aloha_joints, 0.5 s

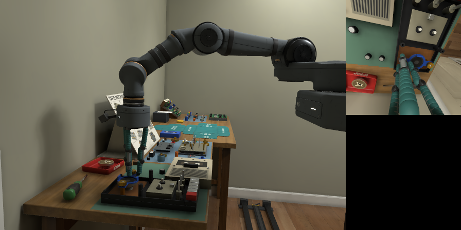R joints 50 -66 76 50 -17 63 126, 640 19 63, 1 0 -100, -79 61 0, 28. Torso joints 850. Base. Camera 399 845 350, 14 -98 -13, -99 -15 3
[0.874, -1.155, 1.319, 0.870, -0.299, 1.108, 2.205, 0.22, 0.850, 0.000, 0.000, 0.000]

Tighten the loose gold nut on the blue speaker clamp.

[0.839, -1.114, 1.264, 0.951, -0.286, 1.074, 1.059, 0.22, 0.840, 0.000, 0.000, 0.000]
